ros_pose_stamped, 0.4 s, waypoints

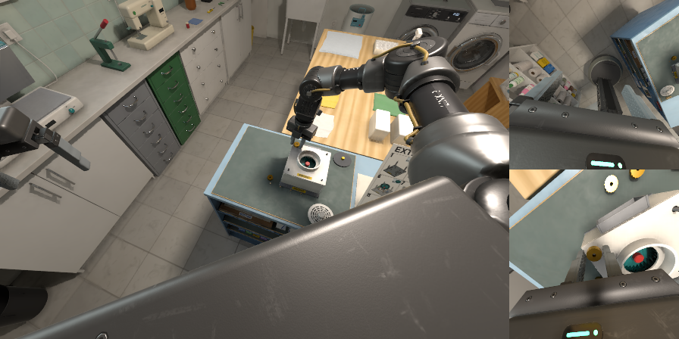R 545 -378 118, 0 0 -100, -84 -54 0, 32. L 411 280 453, 0 0 -100, 0 -100 0, 110. Base. Head -20 58. Camera 115 -24 743, 50 -18 -85, -34 -94 0
right_pose: {position: {x: 0.5451, y: -0.3781, z: 0.1179}, orientation: {x: 0.877, y: -0.480, z: -0.001, w: 0.001}}
right_gripper: {position: 0.0319}
left_pose: {position: {x: 0.4106, y: 0.2799, z: 0.4526}, orientation: {x: -1.000, y: 0.000, z: 0.000, w: 0.000}}
left_gripper: {position: 0.1100}
base: {forward: 0.0000, left: 0.0000, turn_left: 0.000}
head: {pan: -0.347, tilt: 1.012}

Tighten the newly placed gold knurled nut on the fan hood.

right_pose: {position: {x: 0.5452, y: -0.3778, z: 0.1178}, orientation: {x: 1.000, y: -0.002, z: -0.002, w: 0.001}}
left_pose: {position: {x: 0.4106, y: 0.2800, z: 0.4526}, orientation: {x: -1.000, y: 0.000, z: 0.000, w: 0.000}}
head: {pan: -0.345, tilt: 1.012}
